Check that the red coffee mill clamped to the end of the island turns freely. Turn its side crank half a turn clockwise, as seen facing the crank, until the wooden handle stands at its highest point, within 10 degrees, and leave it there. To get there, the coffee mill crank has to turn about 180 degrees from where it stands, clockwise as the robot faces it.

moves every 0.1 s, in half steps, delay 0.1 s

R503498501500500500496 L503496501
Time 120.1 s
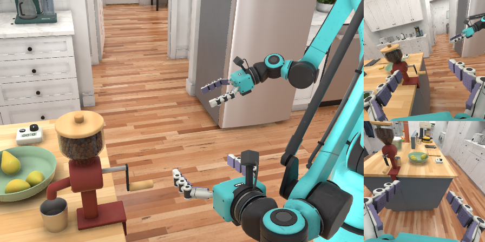C531 R527641521411541481485513598116e626536508 L516617398460521589591498541116e592534387

R497502488
R489508470502498499490
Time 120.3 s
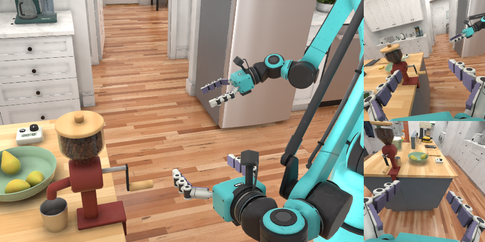C531 R527641521411541481485513598113e626536508 L516617398460521589591498541116e592534387

R475516441505496496500
R461524414506494495493
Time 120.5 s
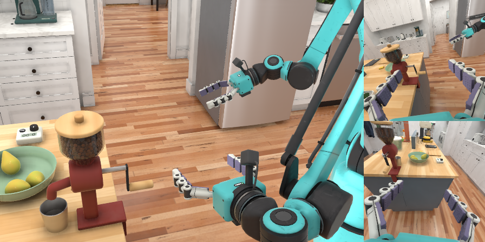C531 R526642519411541481485512598106e625536508 L516617398460521589591498541116e592534387

R453530396507492492500
R449534387507490492494
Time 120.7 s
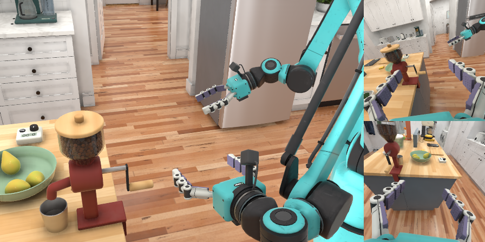C531 R522644512412543481484511598099e622537506 L516617398460521589591498541116e592534387

R449534383507490492500
R449536383507490492493
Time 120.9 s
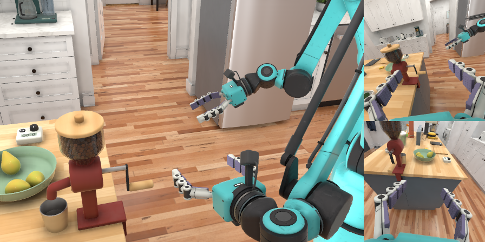C531 R518647503413545480482509598093e619538503 L516617397460521589591498542116e592534387

R449534383508490494500
R448534381506490495494
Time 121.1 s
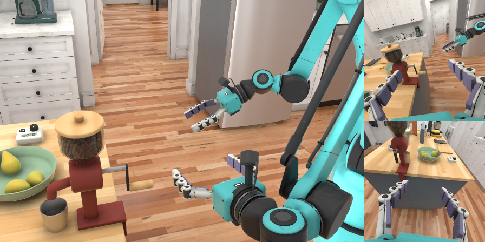C531 R514650494415548478479507598085e615540499 L516617398460521589591498542116e592534387

R446534382506490493500
R446536382507492492493
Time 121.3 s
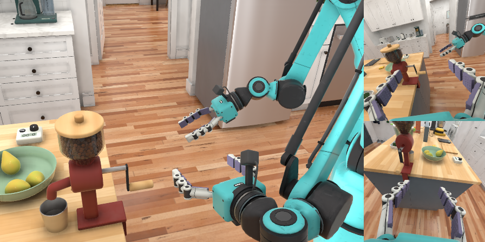C531 R510653485416549477477505597079e611542495 L516617397460521589591498542116e592534387

R447536383507492492500
R449536383507490492495
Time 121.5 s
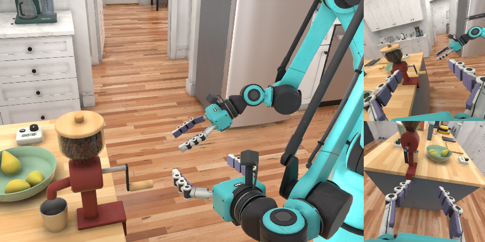C531 R505656475418552477475504597072e607544491 L516617397460521589591498542116e592534387

R450532386507490492500
R454530394506492495500
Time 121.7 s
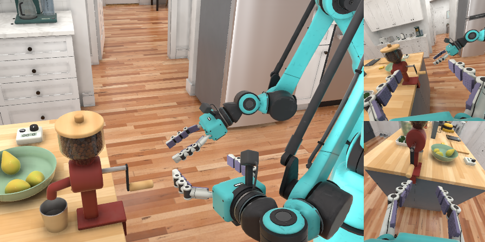C531 R501659466419554476473503596067e604546486 L516617397460521589591498542116e592534387

R460526408506494495500
R469520426505494496500
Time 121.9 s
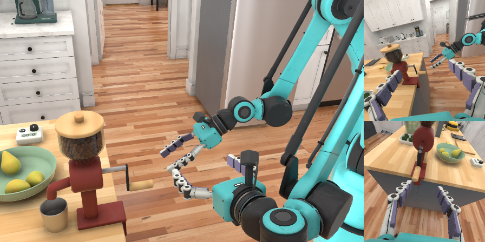C531 R497662458421556475471501596067e602548482 L516617397460521589591498542116e592534388

R479512450
R490506474502496499497
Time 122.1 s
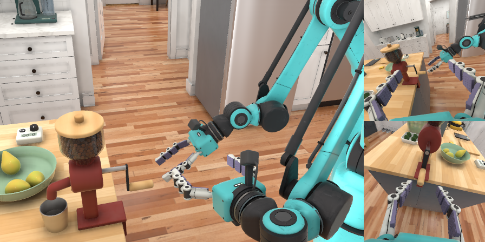C531 R494664452422557475469500595067e600550479 L516617397460521589591498541116e592534388

R498500490500498500500
hold
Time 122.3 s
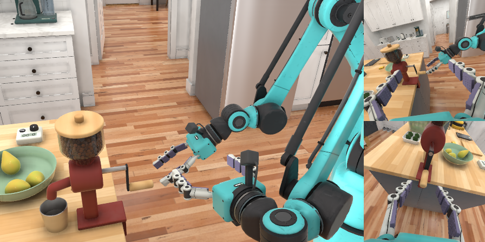C531 R493664450422558475469500595064e599551477 L516617397460521589591498541116e592534388

hold
hold
hold
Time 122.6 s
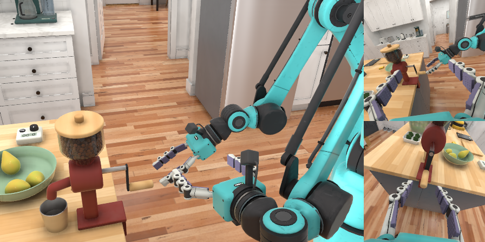C531 R493664450422558474468500595064e599552477 L516617397460521589591498541116e592534388

hold
hold
R505494502
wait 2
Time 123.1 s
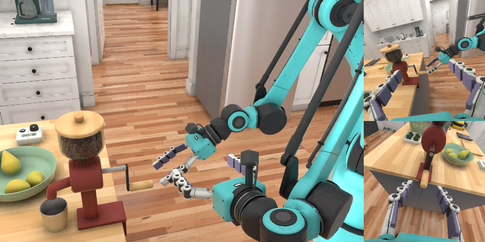C531 R493664450422558474468500595064e599552477 L516617397460521589591498541116e592534388

R504494500
hold
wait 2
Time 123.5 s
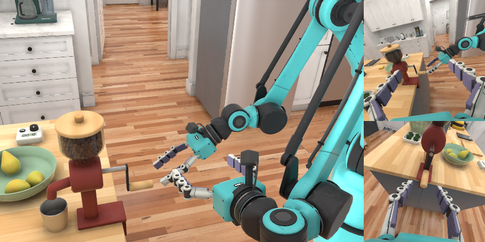C531 R494664450422558474468500595064e599551477 L516617398460521589591498541116e592534388

R488512497500500500494
R472530491500500500488
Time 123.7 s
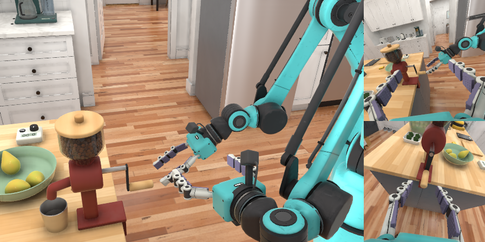C531 R494664450422558474468500595064e599551477 L516617397460521589591498541116e592534388

R451548485
R443558480500500500488
